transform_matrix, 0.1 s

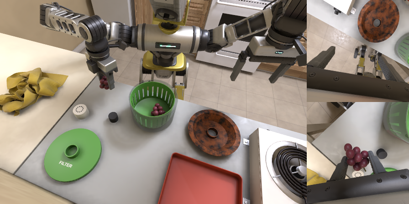R 363 -233 971, 2 -2 -100, 62 78 0, 50. L 409 256 1079, 0 0 -100, 0 -100 0, 110. Base. Camera 787 -36 1415, -61 -2 -79, -6 100 2
right matrix: -0.781 0.624 0.021 0.363 0.623 0.782 -0.021 -0.233 -0.029 -0.003 -1.000 0.971; gripper: 0.050
left matrix: 1.000 0.001 0.000 0.409 0.001 -1.000 0.001 0.256 0.000 -0.001 -1.000 1.079; gripper: 0.110
base: 0.000 0.000 0.000

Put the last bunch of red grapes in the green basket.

right matrix: -0.705 0.708 0.033 0.381 0.707 0.706 -0.036 -0.196 -0.049 -0.003 -0.999 0.997; gripper: 0.049
left matrix: 1.000 0.001 0.000 0.409 0.001 -1.000 0.000 0.256 0.000 0.000 -1.000 1.079
